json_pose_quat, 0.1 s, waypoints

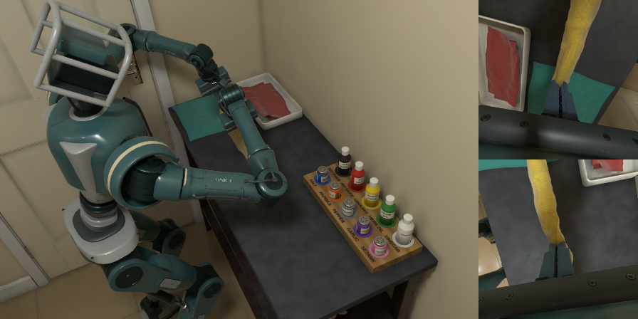R 448 -60 954, 26 25 -93, 95 -24 20, 2. L 491 124 955, 22 -2 -97, -95 23 -22, 2. Base. Camera -149 -1012 1897, 37 62 -69, 80 -59 -11
{"right": {"position": [0.448, -0.060, 0.954], "rotation": [0.016, -0.765, -0.617, -0.184], "gripper": 0.002}, "left": {"position": [0.491, 0.124, 0.955], "rotation": [0.082, -0.617, 0.779, -0.076], "gripper": 0.002}, "base": [0.000, 0.000, 0.000]}

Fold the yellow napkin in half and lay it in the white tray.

{"right": {"position": [0.456, -0.054, 0.962], "rotation": [0.005, -0.762, -0.618, -0.196], "gripper": 0.001}, "left": {"position": [0.500, 0.129, 0.964], "rotation": [0.075, -0.618, 0.780, -0.069], "gripper": 0.001}}
